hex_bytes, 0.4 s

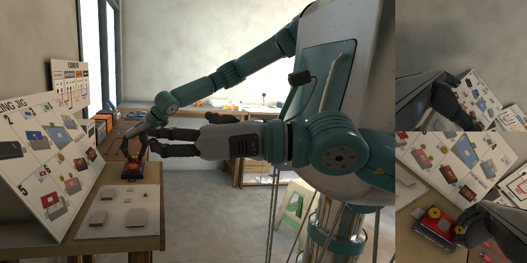R -204 307 787, 0 100 0, -100 0 -4, 16, tips 11 33 124, 24 62 125, 6 65 125. L -17 90 389, -62 1 79, 77 -21 61, 96, tips 15 12 123, 21 -106 124, 4 -106 125. Camera 347, 1 25 97, 100 -6 0

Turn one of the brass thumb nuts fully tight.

80080D7FF7FE801864FD48138007FF8008008008008008008007FF800800800800000800800800800800800800800800
